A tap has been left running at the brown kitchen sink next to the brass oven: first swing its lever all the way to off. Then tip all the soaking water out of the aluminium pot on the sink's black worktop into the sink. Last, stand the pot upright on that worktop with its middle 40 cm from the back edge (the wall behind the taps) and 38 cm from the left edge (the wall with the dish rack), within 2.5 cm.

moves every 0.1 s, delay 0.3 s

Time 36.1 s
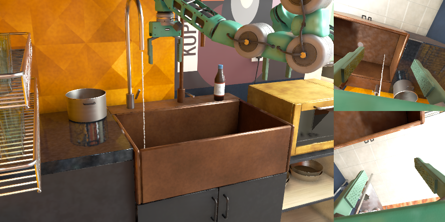C519 R613576577500600500593500536104e692543533 L500556557500600500407500464104e569529503

hold
B502502500
B507508500
B514516500
B521525499
B528532499
B534539499
B539545500
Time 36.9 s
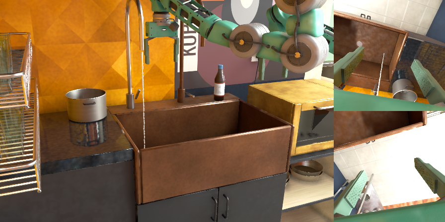C519 R608576578500600500593500536104e688543534 L495556559500600500407500464104e566529504

B542549499
B544551499
B546553499
B547554499
B546553499
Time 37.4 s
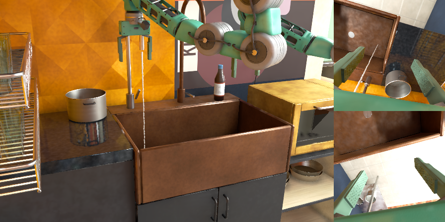C519 R581576588500600500593500536104e663543543 L468556569500600500407500464104e540529514

B544551499
B541547499
B537542499
B531535499
B525529500
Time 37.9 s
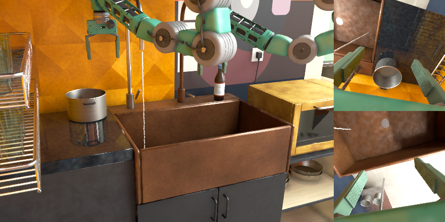C519 R548576601500600500594500535104e629543555 L434556582500600500406500465104e506529527

B518521500
B511513500
hold
hold
hold
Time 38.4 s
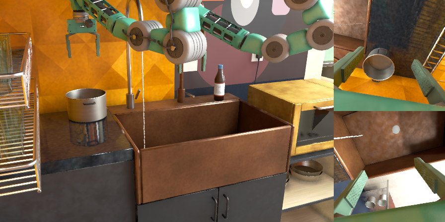C519 R529576608500600500594500535104e607543564 L416556589500600500406500465104e484529535

hold
hold
hold
R492504508502498502460 L499503502500504500460
R482508517505495504460 L497506504500508500460
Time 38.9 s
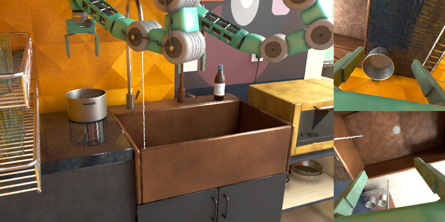C519 R528576608500600500594500535104e606543564 L415556590500600500406500465104e483529535

R471513528508492506460 L495510506500513500460
R463516534510489508500 L494512507500517500500
R458519539511488509500 L494515508500520500500
R457518540512487510460 L494514509501520501460
R458518540512488510460 L494515508501519501460
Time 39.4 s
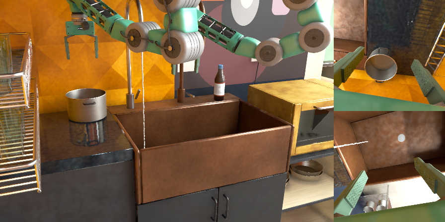C519 R520580616494600507591502542102e602547566 L413559591500600500403500477102e482530536

R458519539512488510460 L494515508500519500463
R457518540512488509460 L494515508500519500500
R457518540512487509460 L494514508500520500500
R458517538512487510460 L494515508500520500500
R458518538512488510460 L494515508500520500500
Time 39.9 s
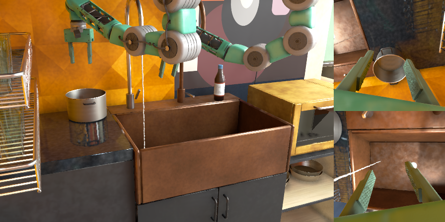C519 R501588633478595521580506560064e592554573 L411566595500600500400500508065e480533538

R457517538511488510463 L494515508501519501500
R457517538511488510500 L494515508501519501500
R458519536510489509500 L494515508500519500500
R460521533509491508500 L494514509500519500500
R466524524506494505500 L494514509500519500500
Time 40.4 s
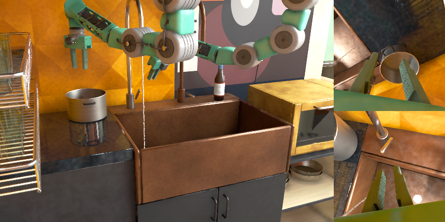C519 R477598654457584532563503578014e584553580 L407574599499600501410499544045e478535540

R476527512 L494515508500520500500e496497504
R489526498 L494515508501520500500
R499523489 L494514508501519500500
R505521485 L495515507500519500500
R505520486 L495515508500520501500
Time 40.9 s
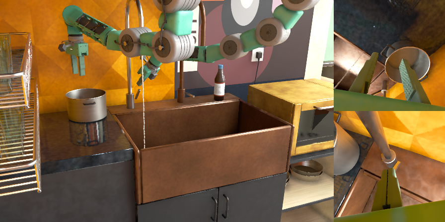C519 R462609666446577535554500584000e572545590 L404581603500600501428499569045e476535543

R504520489 L494515509501520501500
R504519491 L494515508501519501500
R503517494 L494514508500519500500
R502515496 L494514508500519500500
R501514498 L494515508500519500500
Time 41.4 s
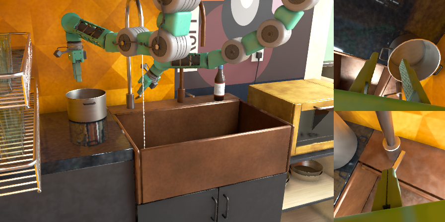C519 R462620660446577535554500584000e573549587 L401589608500600502459498591045e473535545

R500512498 L494515508501519501500
R501509498 L494515508501520501500
L494515508501520500500
L494514508500519500500
L494514508500519501500
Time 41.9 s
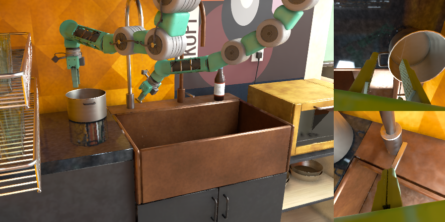C519 R463626659446577535554500584000e573550587 L398595611500600502488498599045e470534549

L495512506500515501500
L497509504500511500500
L498504502500506500500
hold
hold
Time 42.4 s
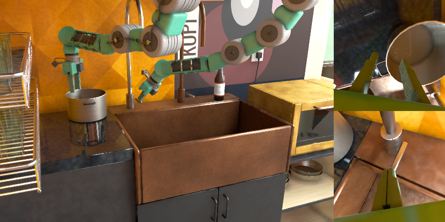C519 R463627659446577535554500584000e573550587 L395603616501600502522498598045e466533552

hold
hold
hold
L501501499
hold
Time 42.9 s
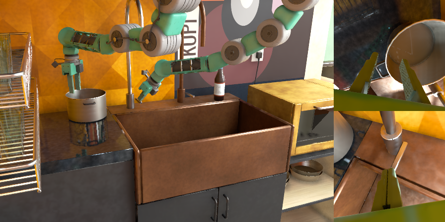C519 R463627659446577535554500584000e573550587 L395603616501600502525498597045e466533553

hold
hold
R507494496 L501520498
R516486491500501500500 L502539496
R530479486500503500500 L504551495
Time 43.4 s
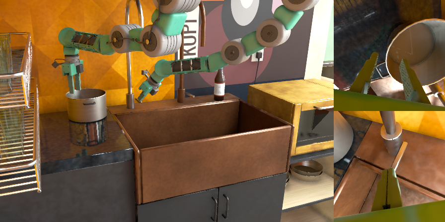C519 R463627659446577535554500584000e573550587 L395604616501600502525498597045e466533553

R542480483500505500500 L501544498501500500460
R550483483500507500500 L499533500501500500460
R556490482500509500500 L500524500500500500460
R558495482500510500500 L501513500500500501500
R558494483500510500500 L500505501500500501460
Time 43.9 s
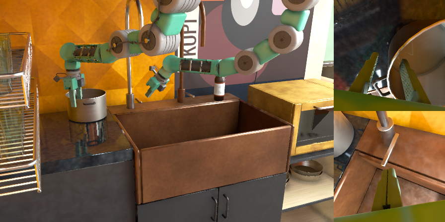C519 R476619653448577537558500582000e585559579 L395622615501600502525498597045e465538553

R559493484500510500500
R559493486500510500500
R559491488500510500500
R559490488500510500500
R558488490500510500500 L500500498
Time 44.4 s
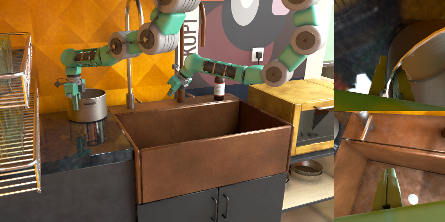C519 R505616644454577545570500571000e609567563 L396626615501600502525498597010e464539554

R559487493500510500500
R560485495500509500500e533494469 Le501499500
R560484497500509500500
R559483499500508499500 L501495498
R558482500500508499500 L502489495
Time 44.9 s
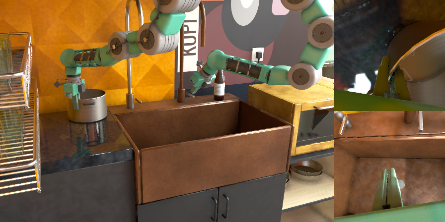C519 R534610639462577552581501559000e630565548 L395626615501600503524497597006e464539553

R559481500501509500500 L503480493
R558482499500509500500 L502473494
R558482500500508500500 L500472495
R556482500500508500500 L500473494
R548485500501507500500 L501482495503500499500
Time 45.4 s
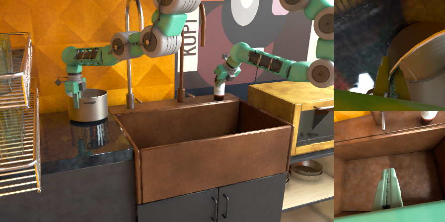C519 R564601638470576557588500547000e641559531 L397623612500600499525501597006e466539552

R535489500500505499500
R519493501500503499500 L499496502
hold
hold
L499497502504500499500
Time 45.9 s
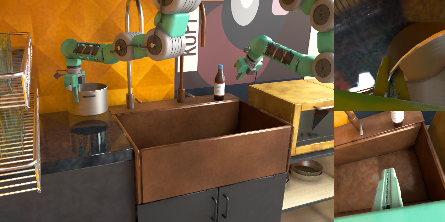C519 R587594638476577559593500537000e638551513 L398615609500600500525500597006e469539549

hold
L499496502504500499500
hold
L500496500503501499500
L501496496503503500500
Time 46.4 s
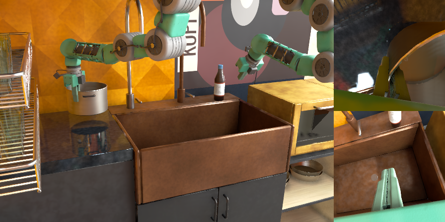C519 R588593638477577560593500536000e637551512 L398615609500600502525498597006e469540548

L504496489502506500500
L508497483501510500500
L511496478501513501500
L513495475501516501500
L516495471500518501500
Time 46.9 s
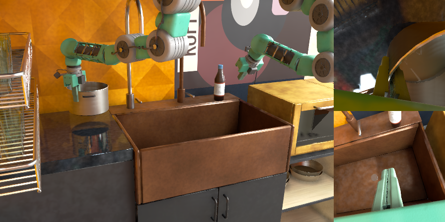C519 R588593638477577560593500536000e637551512 L399614606500600501531499595006e471541546

L517495471500518501500
L517494472500518502500
L518494474500518501500
L520495476499519501500
L521495480499518502500
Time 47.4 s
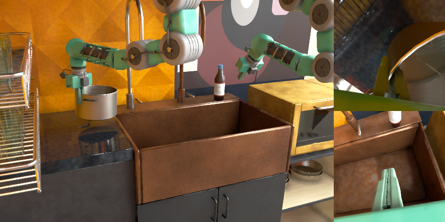C519 R588593638477577560593500536000e637551512 L406613592496600499558503582006e482545536

L522495484499518503500
L522494488499518503500
Re500500499 L524494491499518503500e525505482
L524493495499517504500e524508482
Re500501500 L526494498499517505500e524508481
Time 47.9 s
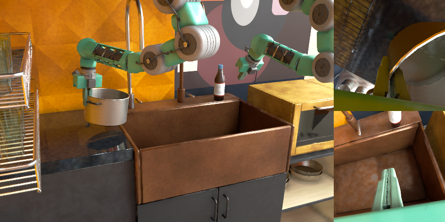C519 R588593638477577560593500536000e637551512 L416611582489599497580511558006e496547525

L527493502499517506500
L529492505499517506500
Re500499500 L530492509499517506500e516506480
Re500499499 L530492512499516506500e512512482
Re500499499 L531492516499515508500e509514482
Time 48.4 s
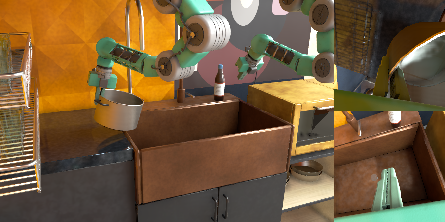C519 R588593638477577560593500536000e637551512 L429609580475597498592524531006e509550515

Re500500499 L533491518500515508500e505512482
Re500500499 L535491520500516508500e501511484
L535491522499516509500e497508486
Re500501500 L536491523499515510500e493508489
L534492520499513508500
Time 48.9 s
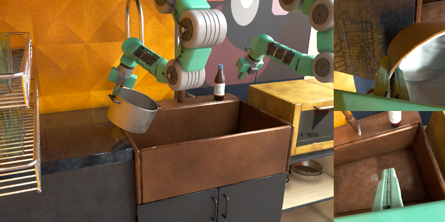C519 R588593638477577560593500536000e637551512 L443606586461592503592539506006e516555503

L528493517500511505500
L518496511500508503500
L509497505
hold
L500497500499500498500
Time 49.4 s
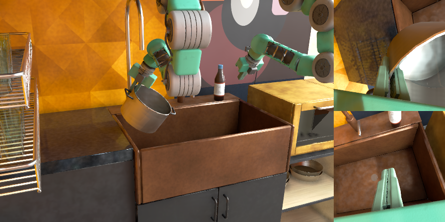C519 R588593638477577560593500536000e637551512 L460603597446583514581556483006e514558496

L500498500498500498500
hold
hold
L501499500499500498500
hold
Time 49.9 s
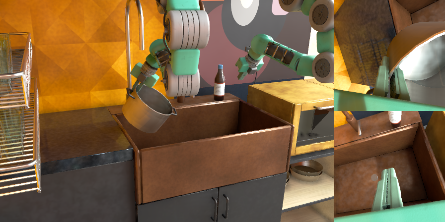C519 R588593638477577560593500536000e637551512 L461602598446583514580556481006e513558496

L500497501499500500500
L500494502500500503500
L501491503502500507500
L502488504503500512500
L502487504503500513500
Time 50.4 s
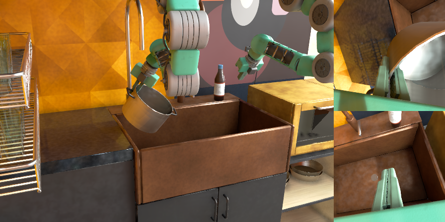C519 R588593638477577560593500536000e637551512 L461602598445582514580557480006e513558497

L503487505503500513500
R500500501 L503488504503500511500
L504489503502500511500
L504489503502500510500
L504490504503500511500
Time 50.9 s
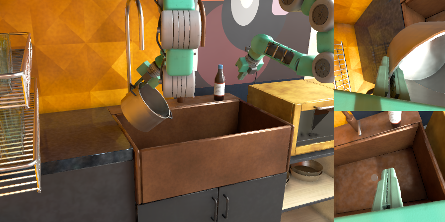C519 R588593638477577560593500536000e637551512 L461597600429568518566573484006e511558494

L505490504503500511500
L505491503502500512500
L506490503503500512500
L506491503503500512500
L507491503503500511500
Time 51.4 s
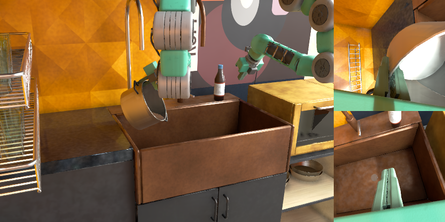C519 R588593638477577560593500536000e637551512 L464593602415549521547587488006e508559494

L507492503503500512500
L507492503503500512500
L507493502502500512500
L508492502503500512500
L509493502503500513500
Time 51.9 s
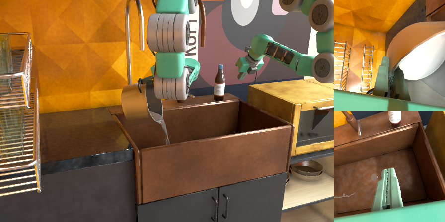C519 R588593638477577560593500536000e637551512 L467589603407528523527596494006e506561496

L509494502503500513500
L509494503503500513500
L509495502503500513500
L509496502503500513500
L509496502503500512500
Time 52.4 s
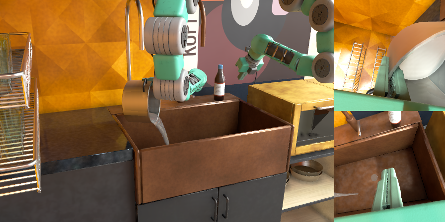C519 R588593638477577560593500536000e637551512 L471586604403506524506600498006e506563500

L510496502503500513500
L509497502503500511500
hold
L501498500501500503500
hold
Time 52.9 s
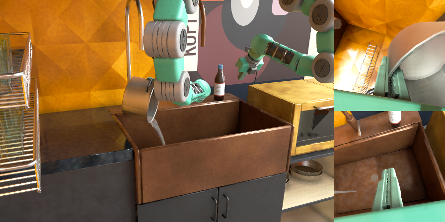C519 R588593638477577560593500536000e637551512 L476584605404484523484599504006e507565505

hold
hold
hold
hold
L499499501500500502500
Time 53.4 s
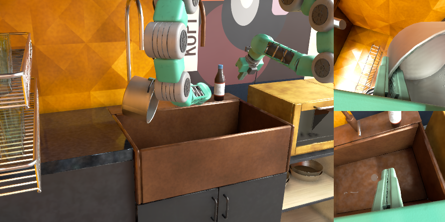C519 R588593638477577560593500536000e637551512 L477584605405480523481598505006e507566506

hold
hold
hold
L492497499499501497500
L483496499498503493500
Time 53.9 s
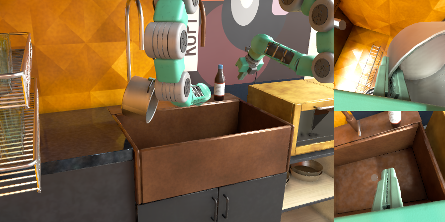C519 R588593638477577560593500536000e637551512 L477584605405480523480598505006e507566506

L471495497496504489500
L465495496494505487500
L462494496494506484500
L462495496494506483500
Re500499500 L464497497493506484500e512492473
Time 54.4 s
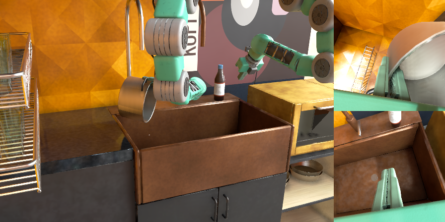C519 R588593638477577560593500536000e637551512 L471583605404490527490599502006e506564500

Re500498500 L464499497493506484500e517499479
L465501498493506484500e521502487
Re500500500 L466504498492507484500e523505496
L467506498491507485500e522505505
L468506499490507486500e520503514
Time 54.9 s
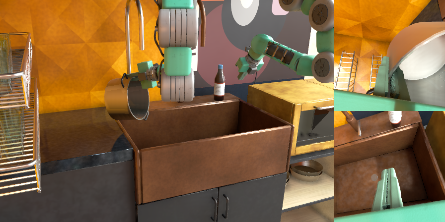C519 R588593638477577560593500536000e637551512 L452582603409522536519598490006e510559486

L469509499490507486500
L470511499490507486500
L471514498489507486500
L472514498488508487500
L473515498488508486500
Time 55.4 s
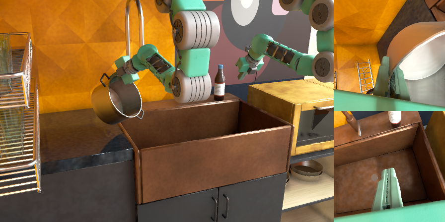C519 R588593638477577560593500536000e637551512 L434587602426554540545584469006e520561490

L475515497489508486500
L476515496489508486500
L477515495488508487500
L477516495488508487500
L478516494488508486500
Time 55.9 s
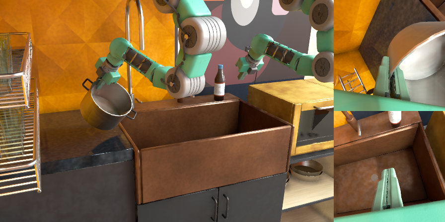C519 R588593638477577560593500536000e637551512 L421595601448577536557563448006e517561506

L479515493488507486500
L481515491488507486500
L481517490487508486500
L481519489487508487500
L479524489486508488500
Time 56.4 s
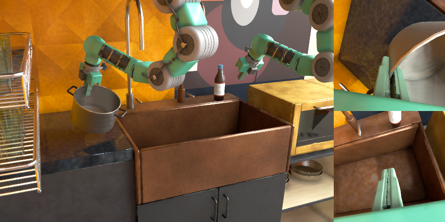C519 R588593638477577560593500536000e637551512 L411603598470592526561540431006e501559521

L479528489486507489500
L482530489488506491500
L485526491490505493500
L491521495494503496500
L496517498
